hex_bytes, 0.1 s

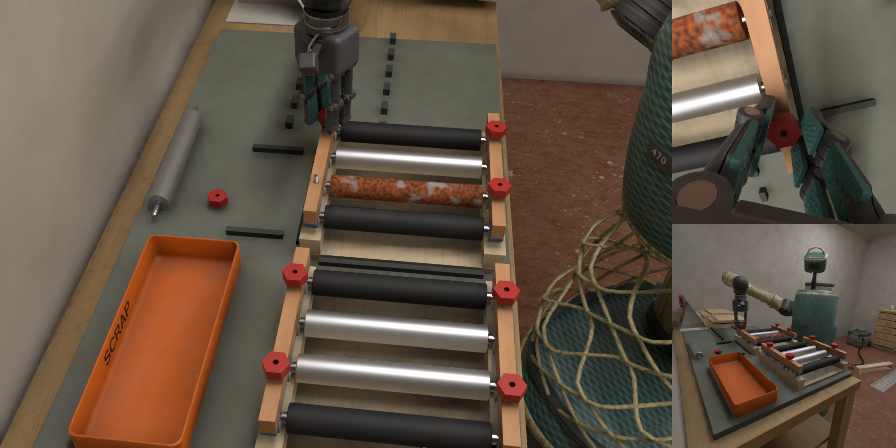R -16 684 970, 0 100 -1, -80 0 60, 27. Base. Camera 814, 0 69 73, 100 0 0

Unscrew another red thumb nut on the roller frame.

80080080080080181CA85800800800
